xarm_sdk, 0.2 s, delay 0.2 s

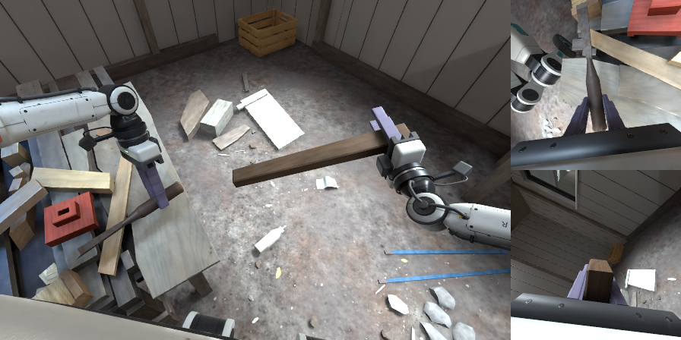R 661 -202 643, 97 23 0, 7 -27 -96, 30. L 425 314 495, -34 -19 -92, 48 81 -34, 32. Base. Head 10 52. Camera 144 13 1041, 61 11 -79, 17 -99 0
right.set_servo_cartesian([661.1, -202.3, 643.2, -89.9, -16.0, -76.5])
right.set_gripper_position(201)
left.set_servo_cartesian([425.3, 313.7, 495.4, -159.5, -10.3, 145.5])
left.set_gripper_position(212)
base.move(0.0, 0.0, 0.0)
head.move(9.9, 52.0)

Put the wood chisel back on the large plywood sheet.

right.set_servo_cartesian([660.9, -202.7, 644.1, -90.3, -14.7, -76.5])
right.set_gripper_position(6)
left.set_servo_cartesian([408.0, 304.1, 448.7, -159.5, -11.0, 145.5])
left.set_gripper_position(147)
base.move(-0.1, 0.0, 0.0)
